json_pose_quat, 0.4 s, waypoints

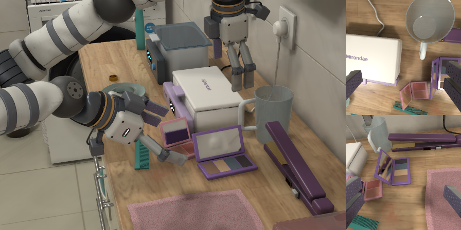R 480 212 111, 44 70 -56, 76 -63 -18, 120. L 482 438 157, -6 18 -98, 77 -62 -15, 120. Camera 985 -566 641, -48 75 -46, 85 53 -3
{"right": {"position": [0.480, 0.212, 0.111], "rotation": [0.270, -0.816, -0.339, -0.382], "gripper": 0.120}, "left": {"position": [0.482, 0.438, 0.157], "rotation": [0.092, -0.901, -0.424, -0.013], "gripper": 0.120}}

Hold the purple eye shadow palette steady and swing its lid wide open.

{"done": true}
